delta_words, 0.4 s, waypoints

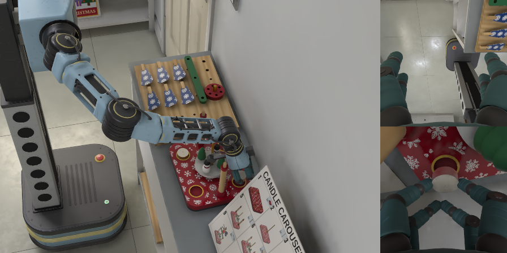R 226 1398 1009, 36 93 1, -3 0 100, 32, tips 19 -21 131, 19 26 131, -19 1 129, -19 -11 129. L -112 1155 1722, 0 100 0, 23 0 -97, 112, tips 19 66 131, 19 -66 131, -19 -66 131, -19 66 131. Base. Camera 1475, 3 76 65, 100 -4 0

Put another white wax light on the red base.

R down 9 tipaway 0 close 15t500509498i500485496m500493497r500507497 L right 0 tipaway 0 B500500500
